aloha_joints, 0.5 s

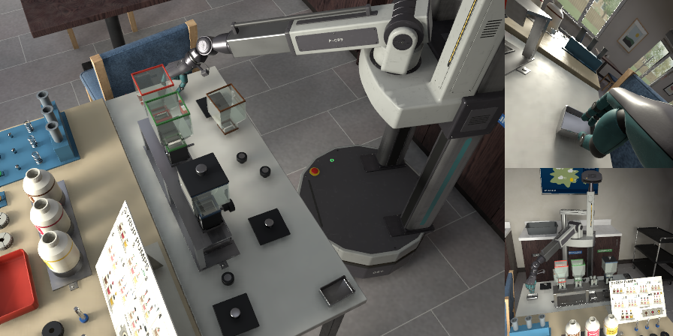R joints 26 71 198 40 -32 -53, 775 -258 52, 20 1 -98, 98 2 20, 18, tips 15 31 122, 24 64 123, 6 64 123, -8 31 78, -18 33 70. Torso joints 689. Base. Camera 682 1101 1322, -9 -59 -80, -99 16 -1
[0.447, 1.235, 0.198, 0.690, -0.556, -0.931, 0.20, 0.015, 0.031, 0.122, 0.024, 0.064, 0.123, 0.006, 0.064, 0.123, -0.008, 0.031, 0.078, -0.018, 0.033, 0.070, 0.689, 0.000, 0.000, 0.000]

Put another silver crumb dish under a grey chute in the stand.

[0.276, 1.254, 0.184, -0.441, -0.522, 0.605, 0.20, 0.015, 0.031, 0.121, 0.024, 0.064, 0.123, 0.006, 0.064, 0.123, -0.008, 0.031, 0.077, -0.018, 0.033, 0.071, 0.689, 0.000, 0.000, 0.000]
